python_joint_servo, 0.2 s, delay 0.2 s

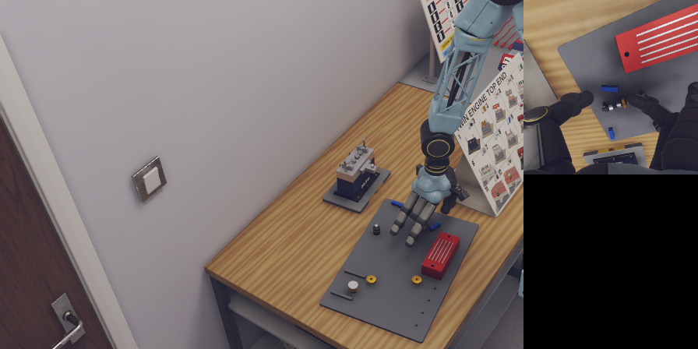R joints 14 37 15 133 -38 14 -43, 518 -11 52, 0 0 -100, 21 98 0, 55, tips 0 -40 165, 30 125 157, 0 38 167, -30 122 160. Torso joints 556. Camera -174 1180 1424, 58 -50 -65, -73 -66 -14
arm.servo_j([0.252, 0.650, 0.254, 2.320, -0.672, 0.241, -0.748])
arm.gripper.move(0.055)
arm.move_thumb(0.000, -0.040, 0.165)
arm.move_index(0.030, 0.125, 0.157)
arm.move_middle(0.000, 0.038, 0.167)
arm.move_ring(-0.030, 0.122, 0.160)
torso.move(0.556)

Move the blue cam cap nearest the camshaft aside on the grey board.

arm.servo_j([0.194, 0.704, 0.187, 2.309, -0.699, 0.182, -0.717])
arm.gripper.move(0.044)
arm.move_thumb(0.000, -0.036, 0.158)
arm.move_index(0.030, 0.124, 0.157)
arm.move_middle(0.000, 0.031, 0.160)
arm.move_ring(-0.030, 0.125, 0.156)
